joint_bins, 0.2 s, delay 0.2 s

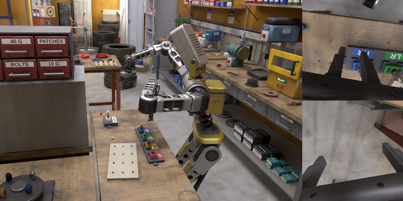R joints -42 135 28 86 -55 72 -114, 478 -355 132, 0 0 -100, 75 66 0, 110. L joints 94 28 -89 126 -85 91 -74, 304 59 84, 0 0 -100, -15 99 0, 29. Torso joints 393. Base. Camera 307 1503 757, 0 -93 -36, -100 -1 4

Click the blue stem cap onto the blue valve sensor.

128 128 128 128 128 128 128 255 124 97 125 101 123 125 131 66 128 128 128 128
